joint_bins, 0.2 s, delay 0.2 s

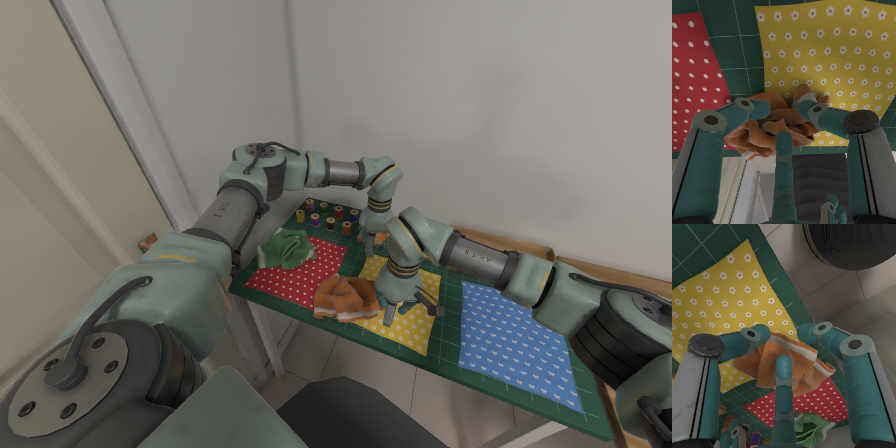R joints 82 -9 -92 80 -132 107 103, 431 151 917, 0 -1 -100, -68 73 0, 31, tips 0 -24 146, 20 12 147, -20 12 147. L joints 91 39 -104 77 -113 92 -37, 582 289 916, 0 -1 -100, 68 -74 0, 32, tips 0 24 147, 21 -12 147, -21 -12 147. Torso joints 395. Base. Head 37 39. Camera 97 59 1441, 61 47 -64, 61 -80 0

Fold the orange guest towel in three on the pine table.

128 124 127 121 129 128 125 55 128 128 128 128 128 128 128 128 128 126 129 128 124 130 127 124 57 128 128 128 128 128 128 128 128 128 128 117 96 127 128 128
